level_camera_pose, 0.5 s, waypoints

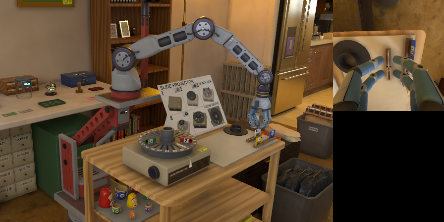R 491 621 1738, -1 100 0, 71 0 -71, 19, tips 18 -17 146, 18 18 147, -18 18 147, -18 -18 147. Base. Camera 1542, 1 31 95, 100 -3 0
R623655684499600500571500429019t500500500i500500500m500500500r500500500 B500500500

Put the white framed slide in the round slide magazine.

R622658683500600500571500429011t500504501i500494500m500494500r500505500
